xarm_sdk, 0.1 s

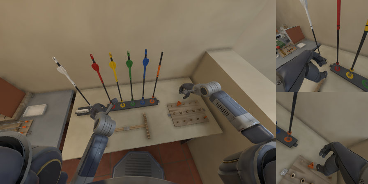R 540 -305 178, 0 0 -100, 98 19 0, 30, tips 15 24 124, 24 69 125, 7 69 126, -10 40 66, -22 39 59. L 386 213 217, 45 -10 -89, -42 -90 -11, 22, tips 16 -28 125, 24 -66 125, 7 -65 126, -10 -40 66, -21 -39 60. Base. Camera 106 1 790, 59 2 -81, 4 -100 0
right.set_servo_cartesian([539.7, -304.7, 177.8, -180.0, -0.2, 100.9])
right.set_gripper_position(266)
right.move_thumb(14.6, 24.4, 124.3)
right.move_index(23.8, 69.5, 125.3)
right.move_middle(6.7, 69.5, 125.6)
right.move_ring(-9.6, 40.3, 66.0)
right.move_little(-21.7, 39.0, 59.3)
left.set_servo_cartesian([386.0, 212.9, 217.1, -172.6, -26.7, -28.5])
left.set_gripper_position(196)
left.move_thumb(15.5, -28.4, 124.6)
left.move_index(24.2, -65.6, 125.0)
left.move_middle(6.7, -65.3, 125.5)
left.move_ring(-10.0, -40.3, 65.6)
left.move_little(-21.4, -38.8, 59.7)
base.move(0.0, 0.0, 0.0)

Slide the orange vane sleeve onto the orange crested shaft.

right.set_servo_cartesian([545.1, -315.3, 133.9, -180.1, 0.0, 100.9])
right.set_gripper_position(264)
right.move_thumb(14.8, 24.4, 124.3)
right.move_ring(-9.6, 40.3, 66.2)
right.move_little(-21.6, 39.0, 59.3)
left.set_gripper_position(202)
left.move_thumb(15.6, -28.2, 124.6)
left.move_index(24.1, -66.4, 125.0)
left.move_middle(5.9, -66.0, 125.7)
left.move_ring(-10.0, -40.3, 65.8)
left.move_little(-20.7, -38.9, 59.0)
